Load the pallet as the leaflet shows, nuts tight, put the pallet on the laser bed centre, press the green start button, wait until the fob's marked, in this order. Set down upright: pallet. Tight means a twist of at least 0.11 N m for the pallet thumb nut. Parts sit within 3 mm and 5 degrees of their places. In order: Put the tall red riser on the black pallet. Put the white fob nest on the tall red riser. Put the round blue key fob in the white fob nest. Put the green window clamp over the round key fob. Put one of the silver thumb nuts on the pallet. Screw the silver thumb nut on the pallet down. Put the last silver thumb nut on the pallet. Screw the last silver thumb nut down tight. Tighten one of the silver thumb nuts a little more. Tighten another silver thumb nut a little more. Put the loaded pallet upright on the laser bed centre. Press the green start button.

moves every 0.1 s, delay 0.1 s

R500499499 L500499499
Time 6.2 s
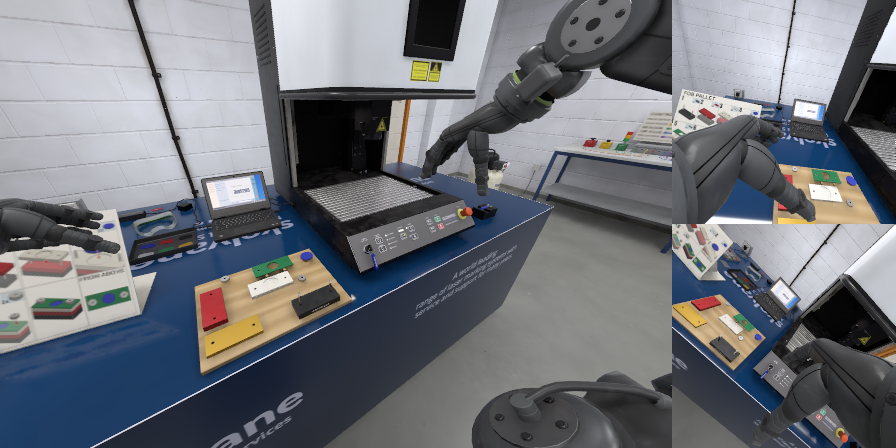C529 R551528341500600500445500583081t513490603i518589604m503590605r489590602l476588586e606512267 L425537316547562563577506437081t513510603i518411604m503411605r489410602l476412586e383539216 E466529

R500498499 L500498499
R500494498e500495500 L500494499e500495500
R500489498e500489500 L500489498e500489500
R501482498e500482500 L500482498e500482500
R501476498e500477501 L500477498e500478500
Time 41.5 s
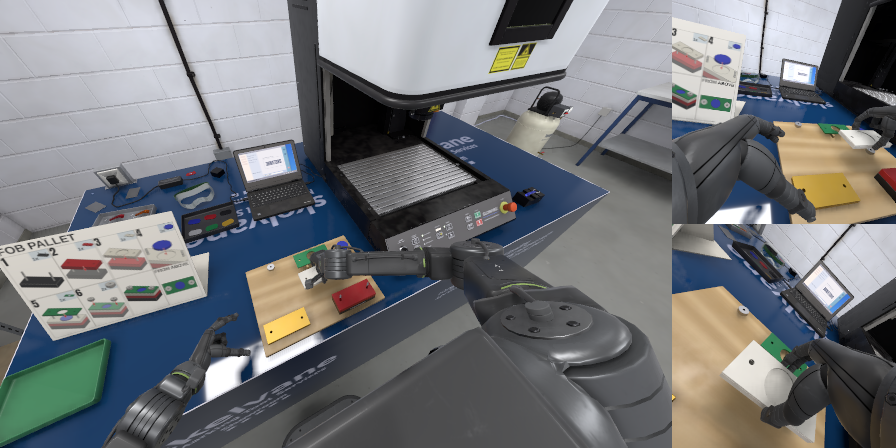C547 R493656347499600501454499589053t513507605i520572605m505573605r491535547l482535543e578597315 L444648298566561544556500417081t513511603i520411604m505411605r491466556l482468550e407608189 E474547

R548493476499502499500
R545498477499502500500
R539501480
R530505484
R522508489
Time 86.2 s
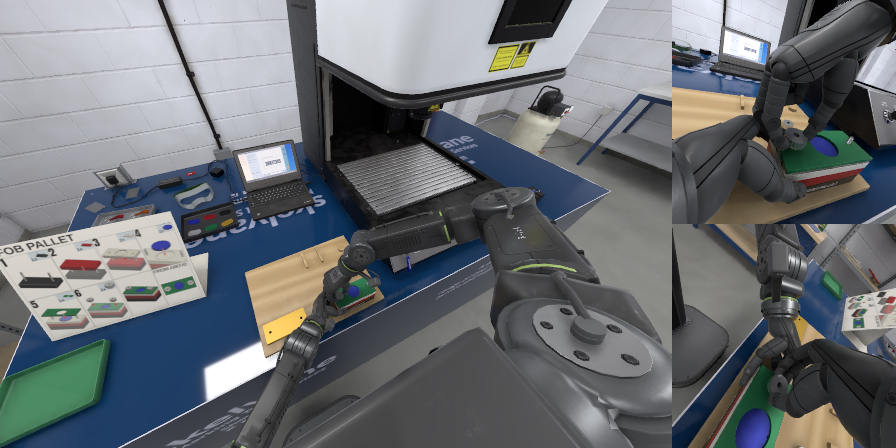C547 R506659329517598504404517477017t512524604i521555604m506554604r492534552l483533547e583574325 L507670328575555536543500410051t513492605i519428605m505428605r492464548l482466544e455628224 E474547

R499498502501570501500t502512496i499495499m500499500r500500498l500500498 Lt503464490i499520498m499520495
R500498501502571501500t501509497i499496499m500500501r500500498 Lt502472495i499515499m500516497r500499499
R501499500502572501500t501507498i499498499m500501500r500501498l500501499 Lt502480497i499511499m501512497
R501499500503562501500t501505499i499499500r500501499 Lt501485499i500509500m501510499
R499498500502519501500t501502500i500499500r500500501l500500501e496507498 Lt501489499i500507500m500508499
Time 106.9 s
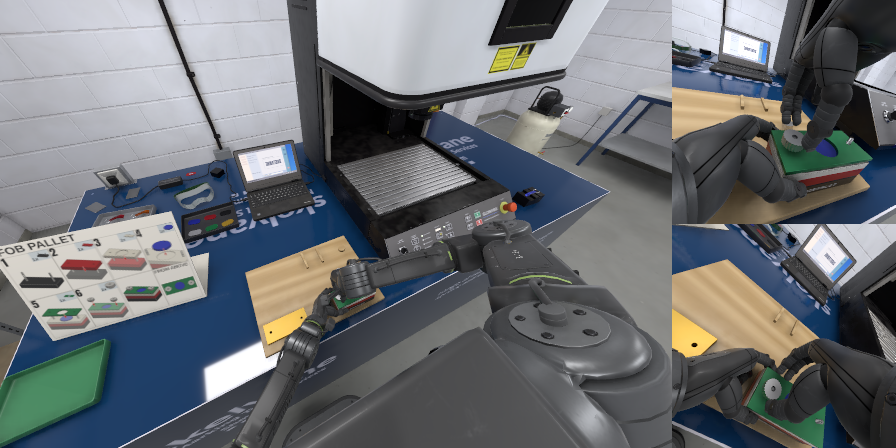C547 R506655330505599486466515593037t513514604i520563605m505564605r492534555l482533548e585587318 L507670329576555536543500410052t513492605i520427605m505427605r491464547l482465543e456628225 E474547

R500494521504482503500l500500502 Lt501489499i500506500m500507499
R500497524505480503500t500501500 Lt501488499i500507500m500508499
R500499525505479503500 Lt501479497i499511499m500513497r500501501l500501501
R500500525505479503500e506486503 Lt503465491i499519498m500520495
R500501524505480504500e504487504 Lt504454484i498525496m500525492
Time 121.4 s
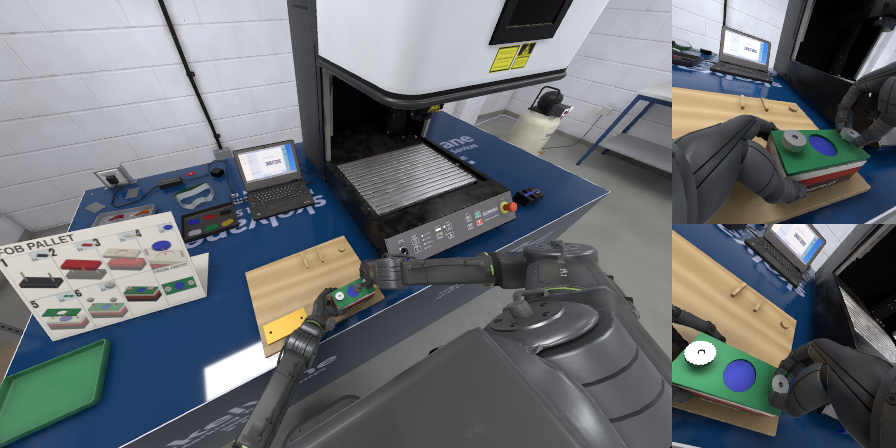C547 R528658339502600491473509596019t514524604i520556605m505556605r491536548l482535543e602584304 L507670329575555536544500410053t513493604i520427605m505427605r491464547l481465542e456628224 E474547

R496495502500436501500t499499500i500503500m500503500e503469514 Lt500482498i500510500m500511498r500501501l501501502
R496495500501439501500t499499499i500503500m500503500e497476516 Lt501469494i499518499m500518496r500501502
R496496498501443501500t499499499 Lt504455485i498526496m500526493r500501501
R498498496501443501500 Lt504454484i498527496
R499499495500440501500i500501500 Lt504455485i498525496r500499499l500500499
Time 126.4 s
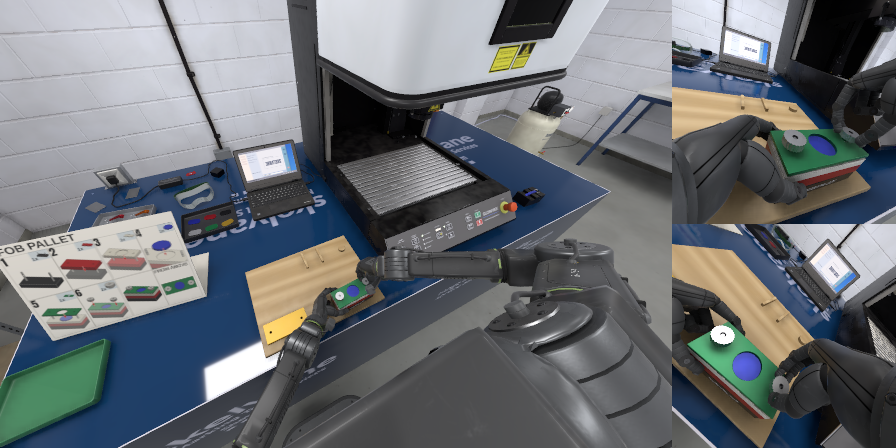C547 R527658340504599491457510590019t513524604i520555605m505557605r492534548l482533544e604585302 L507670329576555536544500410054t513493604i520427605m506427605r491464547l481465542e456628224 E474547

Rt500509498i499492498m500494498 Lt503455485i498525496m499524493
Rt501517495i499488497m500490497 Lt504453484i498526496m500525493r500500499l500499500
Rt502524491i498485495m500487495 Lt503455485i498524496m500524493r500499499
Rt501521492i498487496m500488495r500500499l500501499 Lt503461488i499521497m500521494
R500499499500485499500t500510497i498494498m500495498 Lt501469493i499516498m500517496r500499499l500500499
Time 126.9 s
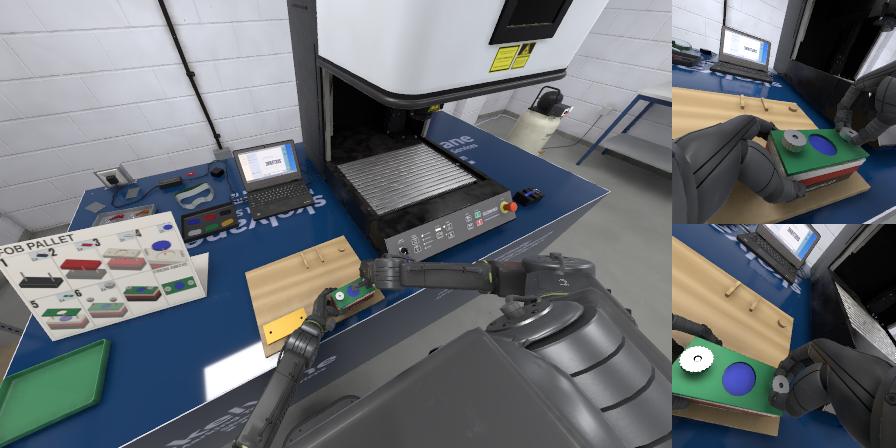C547 R528658339500600492485508598017t514525604i521555605m505556605r491536549l482534544e601590300 L507670329576555536544500410051t513492604i520428605m505428605r491464547l481465543e456628224 E474547

R500496501500461499500t500499500i500501500m500501500r500500501l500499500 Lt500478497i499512500m500512498
R499495502500441499500t500499500r500500501l500499501 Lt500484498i499509500m500510499
R497495502500432500500t500498500i500502500m500502500 Lt499488499i500507500m500508499
R496495501500432501500t499498500i500502500m500503500e500469519 Lt499491500i500506500m501507499
R496496499500436501500t499498500i500503500 Lt500486499i500509500m501510499r500501501l501500501
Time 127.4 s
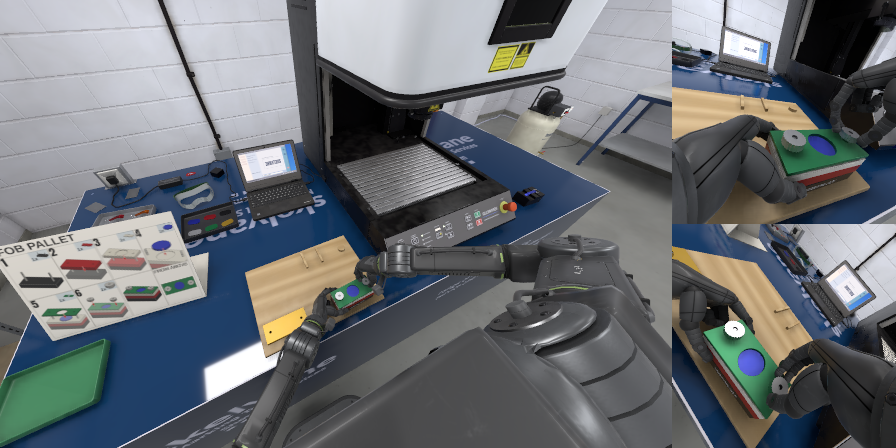C547 R527658340508599493425510565023t514521604i521556605m505558605r491535549l482534544e604581303 L507670329575555536544500410053t512493604i520427605m505427605r491463547l481465543e456628225 E474547

R497496498501438501500m500501500 Lt501474496i499514499m500515497
R499498496500438501500t499500499 Lt503460488i499522497m500522494
R500499496500435502500 Lt504453483i498526495m499525492
R501500497499432502500
R501500498499430502500t499501500i499499500m500499500r500498507l501499506 Lt504457485i498524496m500524493r500500499
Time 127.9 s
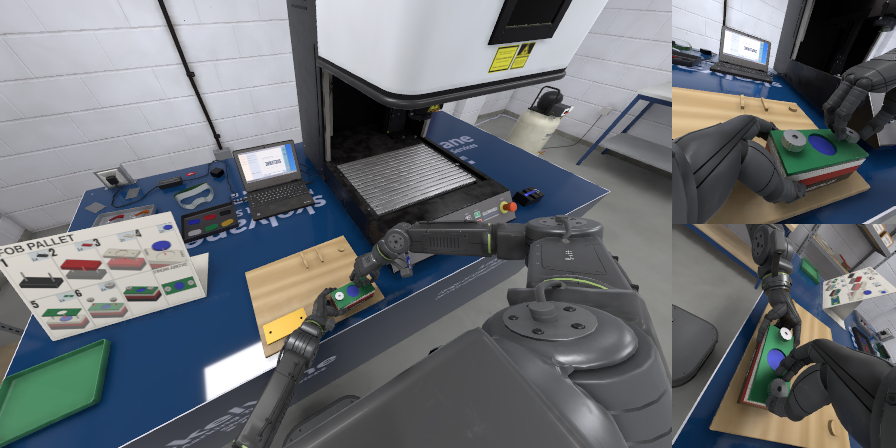C547 R527658339510599503404510475027t513520604i521559605m505560605r491535549l482534544e600577311 L507670329575555536544500410051t512491604i520427605m505428605r492464548l482465543e456628225 E474547

R501500499499428501500t500507499i499496499m500497499r500498506l501499505 Lt503462489i499521498m501521495l500500499
R500501499499433501500t501518496i498490498m500491498r500499503l501500502e461504527 Lt502470493i499517498m501517496r500499499
R499500499499472500500t503529489i498486496m499487495r500500498l500500498e480492518 Lt501479497i500512500m501512498
R498499499500519500500t504538480i498482493m499483492 Lt500485499i500509500m501510499
R497498498500554500500r500500498l500500498 Lt500488499i500507500m501508499
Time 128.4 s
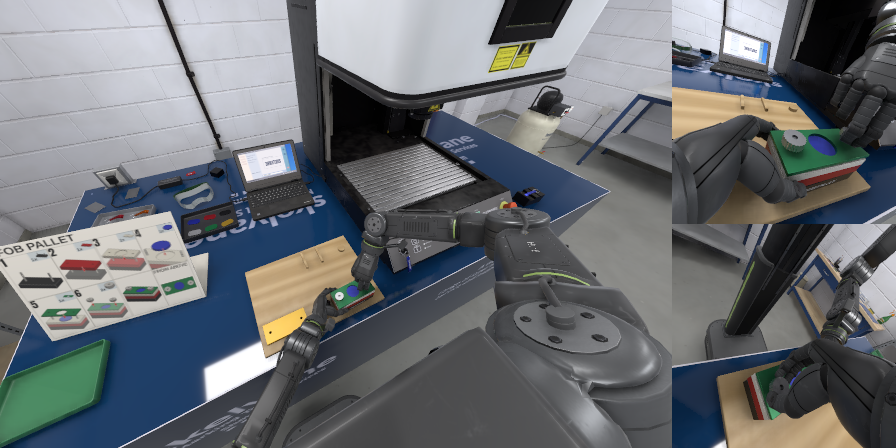C547 R528659339504600507451509413017t516524603i519554604m505555604r492534553l482533547e587580319 L507670328575555536544500410052t513493604i520427605m505428605r492463547l482465542e456628224 E474547

R496497497500567500500t502537479i498481492m500482492r500500498l501501498 Lt500490499i499506500m500507499
R494496499500569500500t499534482i497485494m500484493r500500498e528483484 Lt500484498i499509499m500509498r500501501l500500501
R494496500500566501500t498530486i497488496m499487495r500500498l500501498e523484486 Lt501472495i499515499m500516497
R495496501501563502500t497523491i497494498m498491497r500500498e519491485 Lt504458487i499523497m500523494
R497496502501559502500t495516494i499496499m500495498r500501498l500500498e517503481 Lt504454484i499526496m500526493
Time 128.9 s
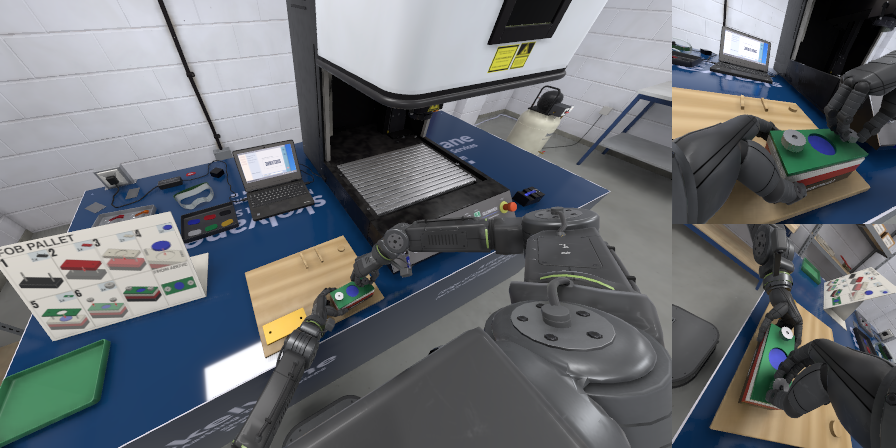C547 R527659339510599500401510493015t517525604i520552604m504554604r492534550l482534545e599574313 L507670329575555536544500410052t512492604i519427605m505427605r492464548l481465543e455628224 E474547

R498496503500558501500t494511497i499498500m501497499r500501498l500501498e514515478
R501498503500561501500t495508498i499500500m501498499e510523477 Lt503458486i498524496m500524493r500499499
R503499502501566500500t496504499i500501500m500499500r500501499 Lt502465491i498520498m500520495l500500499
R503500501502570500500t498503499i500502500m500499500r500501500l500500501 Lt501474495i499515499m500515497
R503500499503564500500t499502500r500501501 Lt500483498i499510500m500511498
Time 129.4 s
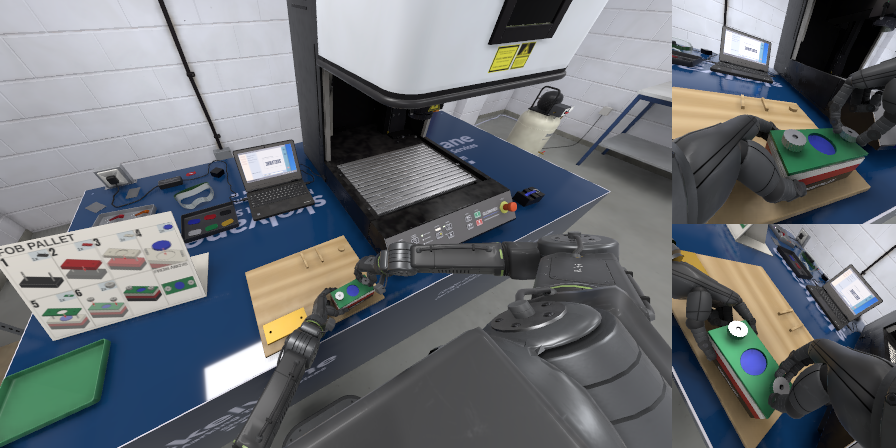C547 R527658340506599491437511577020t512524604i520555605m505557605r492535547l482535543e604580304 L507670329575555537544500410052t513491605i520427605m505427605r492464547l481465543e456628225 E474547

R502498500502523500500t501501500i500499500m500499500r500500501l500500501 Lt500488499i500508500m500509499
R500497500501476500500t501500500m500500499r500499500l500500499 Lt500490499i500506500m500507499
R498496501500444499500t501499500i499499500m500501500l500500499 Li500507500m500508499
R497496500500434500500t500498500i499501500m500502500e504468516 Lt500480498i499512500m500512498r500501501l501500501
R496496499501434501500t500498500m500503500e498472519 Lt502466492i499519498m500519496
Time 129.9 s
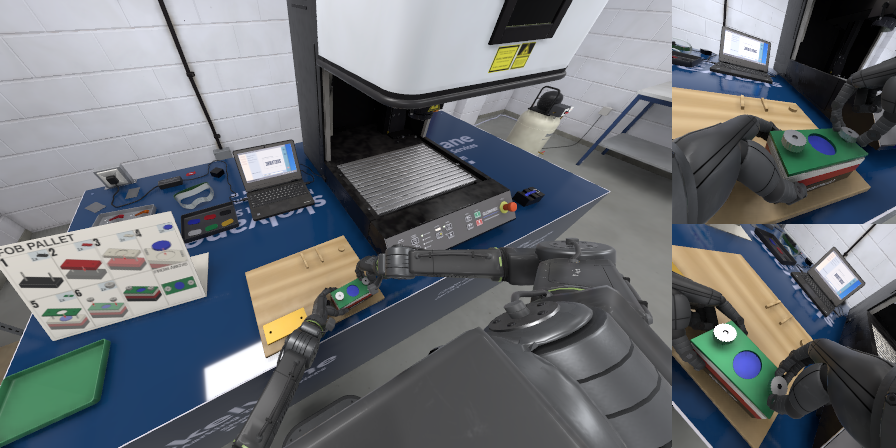C547 R527658340507599492434510574023t513521605i520556605m505558605r492534548l481535543e604583303 L507670329575555536544500410053t513493604i520427605m505427605r492464547l481465542e456628225 E474547

R496496497501437502500t499497500i500503500m500503500e493482518 Lt504454484i498526496m500525493
R498497496501439502500m500501500 Lt504454483m500525492
R499499495500437502500 Lt504455484r500499499
R501499496499434501500t500499500r500500501l500500501 Lt503460488i499522497m500522494
R501500497499431501500i500501500r500500503l501498502 Lt502468492i499518498m500518496l500500499
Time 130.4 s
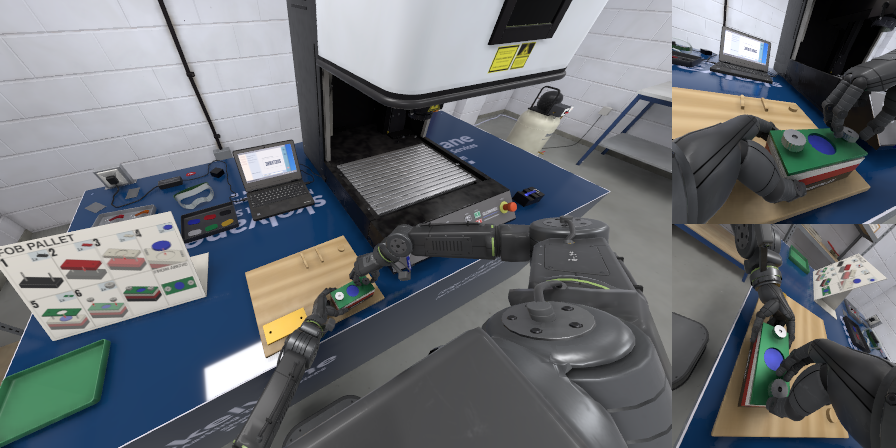C547 R527658339510599502401510486029t512518605i520559605m505560605r492534548l481535543e601576310 L507670329575555537544500410051t513491605i519427605m505428605r492464547l482465543e456628224 E474547

R501500498499429501500t500502500i500499500r500500508l501498507 Lt501477496i499513499m501514497
R501501499499428501500t501511498i500495499m500496499r500500506l501498506e461511525 Lt500483498i499510500m501511498
R500501499499446501500t500504500i500496500m500497500r500500504e467498525 Lt500488499i500507500m501508499
R499499499499491500500t500499500m500496500 Lt500491499i500506500m501507499
R497498499500536500500t499510498i500497500m500498500 Lt500486499i500508500m500509499
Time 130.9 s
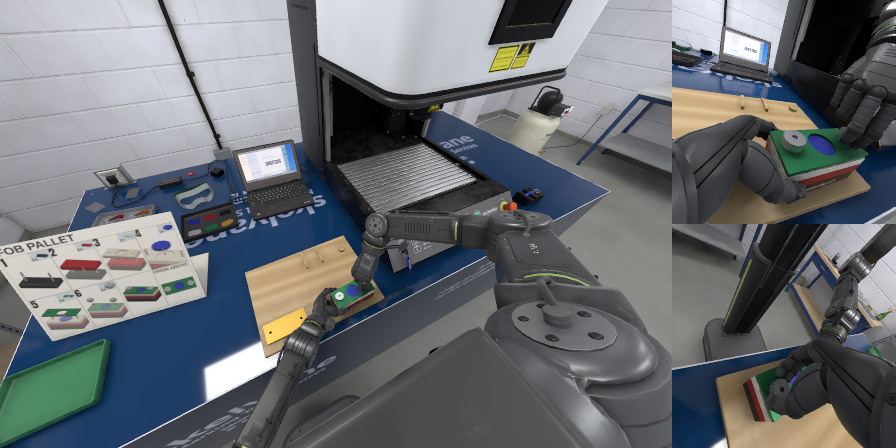C547 R527659339503600508455509411023t514521605i520556605m505557604r492534555l482533549e588581319 L507670329575555536544500410053t513493604i520427605m505427605r492464547l482465542e456628224 E474547

R497497498500562500500t501526491i499490497m500491497r500500498l500501498e530486484 Lt501476496i499513499m500513497r499501501l500500501
R497497498500569500500t504539481i498483493m499485493l500500498 Lt502462491i499520498m500520495
R496496498500568501500t505534484i498486494m499487494r500500497l501500498 Lt504453484i498526496m500525493
R494496500500565501500t504527489i498489496m499488495l501500498 Lt504455484
R495495502500561502500t503523492i498491498m500491497r500500498 Lt503457486i498524497m500523494r500499499
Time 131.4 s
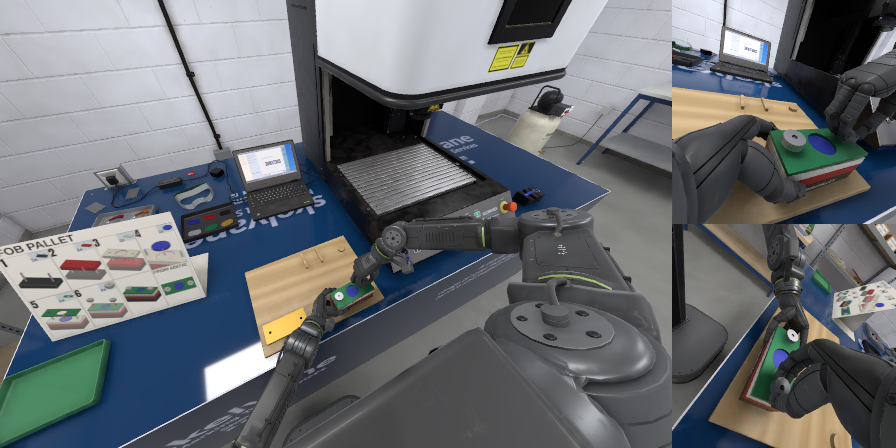C547 R527659339511599502402511482016t513524604i520552604m504555604r492534553l483533547e597575314 L506670328575555536544500410051t513492604i520427605m505428605r491465548l481465543e455628224 E474547

R497495503501559502500t501519494i499494499m501493498r500500498l500500498e515505482 Lt502463490i499521498m500521495l500500499
R499496503501559502500t500514496i499496499m501496499r500500498l500500498e513517477 Lt501471493i499517498m500517496
R502498502501563501500t499511497i500497499m501497499r500500498 Lt500479497i499512500m500513498
R503499500502568501500t499507498i500499499m500499499r500500498l500501498 Lt500487499i499509500m500509499
R503501498502571500500t499504499i500499499r499501499l500501499 Lt500490499i500507500m501507499
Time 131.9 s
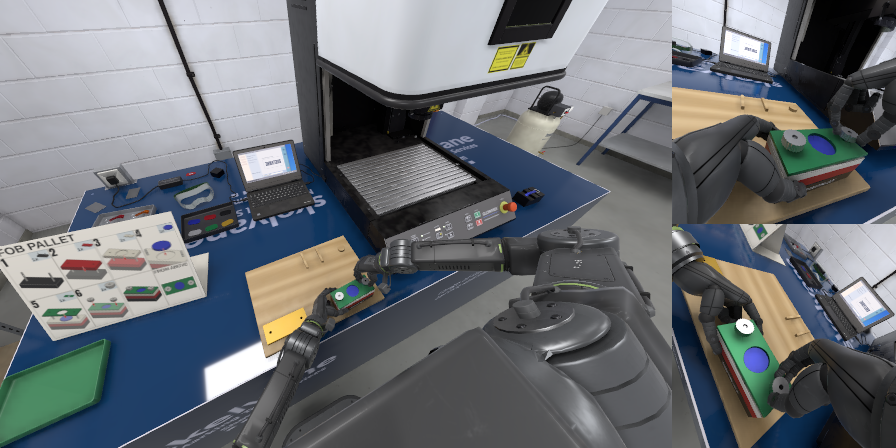C547 R527659340507599492427511568019t513524604i520554605m505556605r492534550l482533545e604578306 L507670329575555537544500410053t513492605i519427605m505427605r491464547l481465543e456628224 E474547

R502501497502561500500t499503500i499499500m500498500l500501500 Lt500490499i500506500
R501501497502538500500t499506499i499495499m500495499l500500501 Lt500484498i500510499m501510498r500500501l501500501
Rt500512497i498492498m500492497l500500501 Lt501471494i499516498m500516496r500501501
R501500498t500514495i498490497m499491496r500501499l500501500 Lt503456486i498524496m499523493
Rt500510497i499494498m500494498l500501499 Lt504453484i498525496m499524493
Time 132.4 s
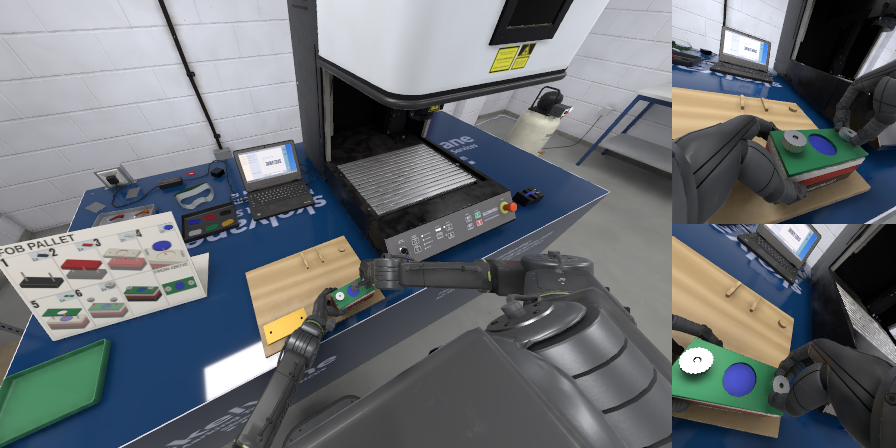C547 R527659340500600492485508598019t513524604i520555605m506557605r491535549l482534545e601590301 L507670329575555536544500410052t513493604i520428605m506428605r491464548l482465543e456628225 E474547

Rt499508498i499495499m500495499 Lt503456486i498523497m500523494r500500499
R501499499500489499500t499504499i499497499m500497499 Lt503462489i499520498m500520495r500499499
R500497501499465499500t500501500i500499500m500499500r500500501l500499501 Lt502469493i499516499m500517496l500500499
R499495502499444499500t500499500i500501500m500501500 Lt500478497i500512500m500513498
R498495502500433500500m500502500 Lt500484498i500509500m501510498
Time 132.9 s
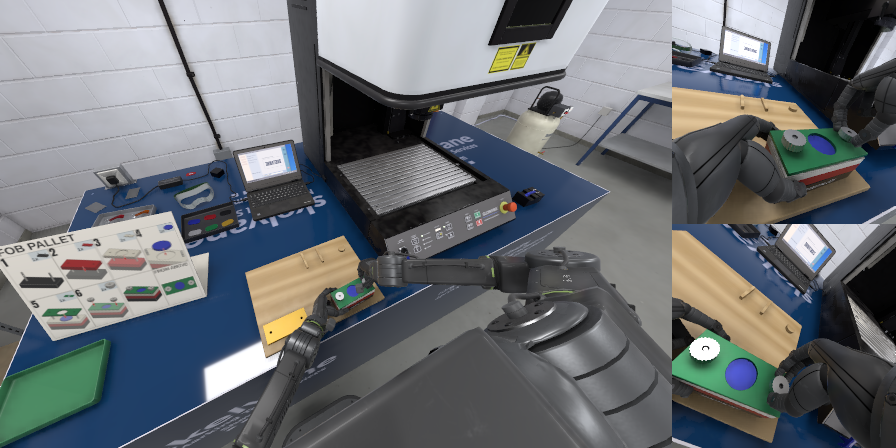C547 R527659340504600492462509592021t514523605i520556605m505557605r491535549l482534544e602588302 L507670329575555536544500410052t513492604i520427605m505428605r491464547l482465543e456628225 E474547

R497495501500433501500t499499500i500502500m500503500e503468517 Lt499490499i500507500m501507499
R496496499500436502500t499498500i500503500m500503500
R496496498501440502500t499498500i500503500 Lt500485499i499510500m500510499l500500501
R498497497500440502500t499499499m500500499 Lt501473495i499515499m500516497r500501501
R499498496500438502500t499499499m500499500 Lt503459488i499523497m500522494
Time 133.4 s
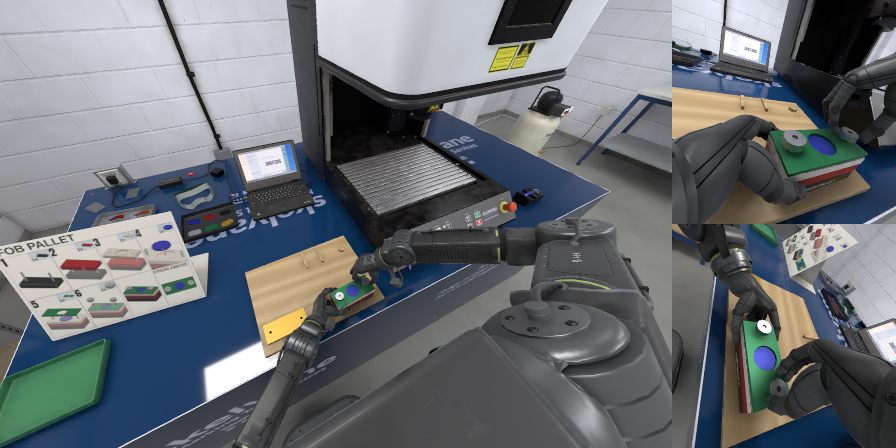C547 R526658340510599498402510519028t514520605i520559605m505560605r491535549l481534545e603576308 L507670329575555536544500410053t512493604i520427605m505427605r491464547l481465543e456628225 E474547

R501499496499434502500m500499500 Lt504454484i499526496m500525493
R501500497499430502500t499500500i500499500m500501501r500499503l501499503 Lt504454483m500525492r500499499
R501501499499428501500m500501500r500498506l501499505 Lt503457485i498524496m499524493
R500501499500428501500t500511498i499494499m500495499r500499504l501499504e459507527 Lt502464490i498520498m499520495l501500499
R500500499500458501500t500502500i500497500m500497500r500500503l500500503e474497520 Lt501472495i498516499m500516497
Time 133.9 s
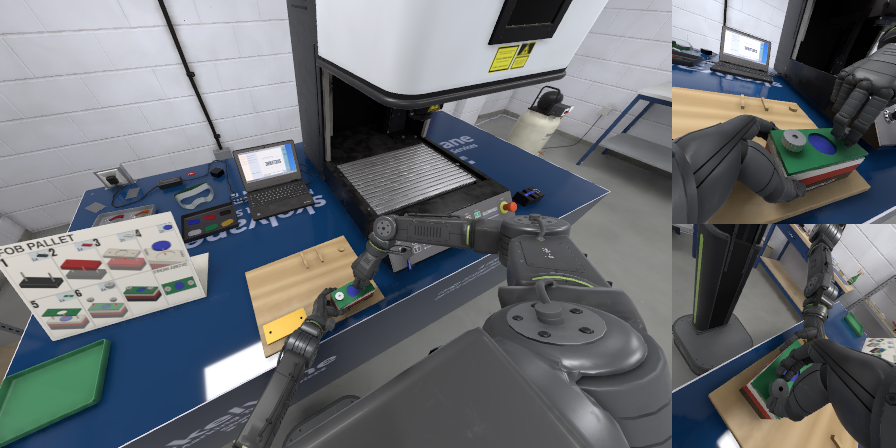C547 R527659339506600507434509425027t513519604i520559605m505560605r491534553l482533548e593581315 L507670329575555536544500410051t513491604i520427605m505428605r491464547l481465543e456628224 E474547

R499499500500506500500t500499500i500497500m500496500 Lt501480497i499512500m501512498l500500499
R497498499500547500500t500511497i499496499m500497499l500501500 Lt501485499i500509500m501510499
R497497498500566500500t502528490i498488496m499489495r500500498l500500498e532486482 Lt500488499i500507500m501508499
R496496498500569501500t505540479i497482492m499484491 Lt500487499
R495496499500567501500t506539479i498482492m499484492l501500498 Lt501478497i499512499m500512498l501500501
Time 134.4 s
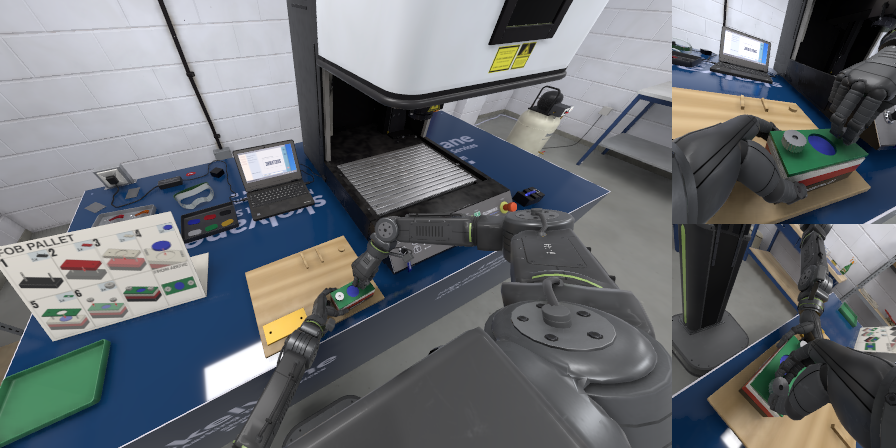C547 R527659339509599505415510449018t513523604i519554604m505555604r492534554l482533549e593578316 L507670328575555536544500410053t512493604i520427606m505428605r492464547l481465542e456628224 E474547

R495495501500564502500t505538481i498482493m500483493r500500498l501501498 Lt502465492i499519498m500519496r500501501
R496495502501560502500t504534483i498484494m500485494r500500498 Lt504454484i498526496m499525493
R497495504501558502500t502530486i498487495m500488495r500500498l500500498e514509481 Lt504454483m500525492
R499497503501560501500t501523491i499490497m499491497r500500498l500500498e512521477 Lt504456485i498525496m500524493r500500499
R502498502501565501500t499516495i500494498m500495498r500500498 Lt503460488i499523497m500522494r500499499
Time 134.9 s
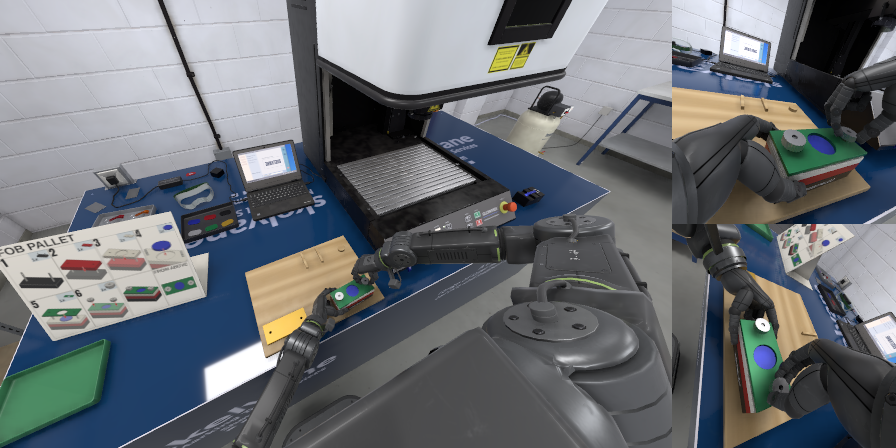C547 R526659340509599495409510540017t514524604i520553604m505554604r492534551l482534546e602575309 L507670329575555537544500410051t513491604i519427605m505428605r492464548l482465543e456628224 E474547

R503498500502569501500t499510497i499497499m500498499r500500498l500500498 Lt502468492i499518498m500518495l500500499
R502499499502570500500t499506499i499498500m500498500 Lt501477496i499513499m500514497r500499499
R501498499502537501500t500503500i499498500m500498500 Lt500484498i500510500m501510498
R500496500501489500500t501500500i500498500m500499500r500500501l500500501 Lt500488499i500508500m501508499
R499496500501451500500t501500499i500499499m500500499 Lt499491499i500506500m501507499
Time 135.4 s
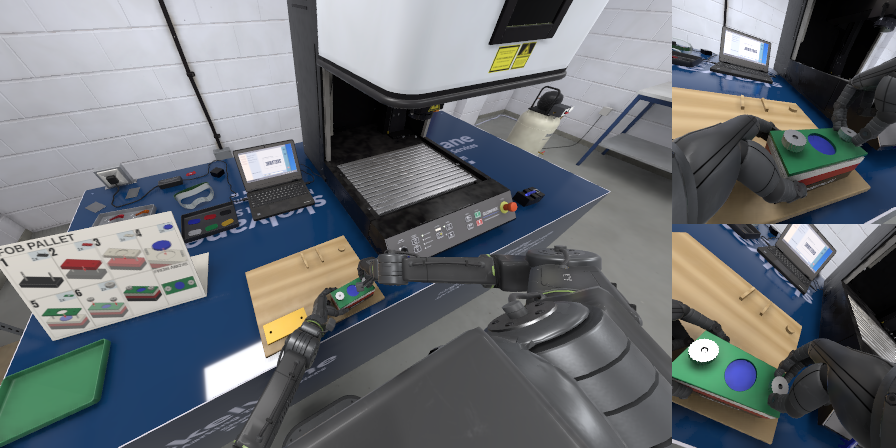C547 R527658340502600491469509595021t513523605i520555605m506557605r492534549l482534544e602587302 L507670329575555537544500410053t513493604i520427605m505427605r492463547l482465542e456628224 E474547

R498496500500435500500t500499499i500500499m500501499 Lt500487499i499508500m500509499r500501501l500500501
R497496499501434501500t499499500i500502500m500502500e500471517 Lt501476496i499513499m500513497
R496496498501437502500t499497500i500504500m500504500 Lt502462490i499521498m500520495
R497496497501440502500t499495500i500505500r500500502l500500501 Lt504454484i499526496m500525493
R498498496500439501500t499496500i500503500m500502500r500500503
